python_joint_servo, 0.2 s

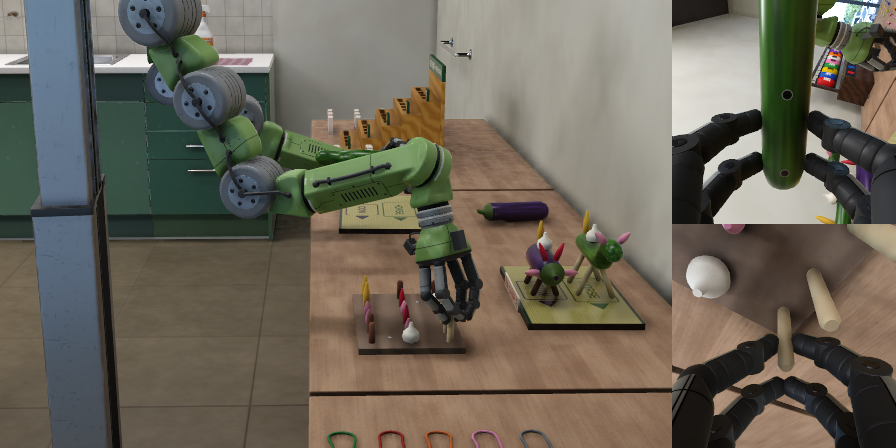R joints 24 31 -16 93 133 110 89, 550 -468 67, 18 -31 -94, 87 49 0, 6, tips 18 -10 147, 18 12 147, -18 6 146, -18 -6 146. L joints -2 0 48 23 142 -100 -72, 560 -51 228, 21 -93 29, -10 -32 -94, 28, tips 18 22 146, 18 -22 146, -18 -22 146, -18 22 146. Torso joints 778. Base. Camera 142 -1916 646, 14 95 -27, 99 -14 0
right.servo_j([0.427, 0.539, -0.288, 1.626, 2.314, 1.919, 1.547])
right.gripper.move(0.006)
right.move_thumb(0.018, -0.010, 0.147)
right.move_index(0.018, 0.012, 0.147)
right.move_middle(-0.018, 0.006, 0.146)
right.move_ring(-0.018, -0.006, 0.146)
left.servo_j([-0.031, 0.005, 0.835, 0.397, 2.472, -1.738, -1.263])
left.gripper.move(0.028)
left.move_thumb(0.018, 0.022, 0.146)
left.move_index(0.018, -0.022, 0.146)
left.move_middle(-0.018, -0.022, 0.146)
left.move_ring(-0.018, 0.022, 0.146)
torso.move(0.778)
base.move(0.000, 0.000, 0.000)

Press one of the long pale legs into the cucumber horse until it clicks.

right.servo_j([0.427, 0.539, -0.288, 1.625, 2.315, 1.917, 1.548])
right.gripper.move(0.000)
right.move_thumb(0.018, 0.004, 0.142)
right.move_index(0.018, -0.008, 0.138)
right.move_middle(-0.018, -0.009, 0.138)
right.move_ring(-0.018, 0.009, 0.138)
left.servo_j([-0.031, 0.004, 0.836, 0.397, 2.472, -1.737, -1.261])
left.gripper.move(0.014)
left.move_thumb(0.018, -0.002, 0.136)
left.move_index(0.018, 0.011, 0.131)
left.move_middle(-0.018, 0.011, 0.131)
left.move_ring(-0.018, -0.011, 0.129)
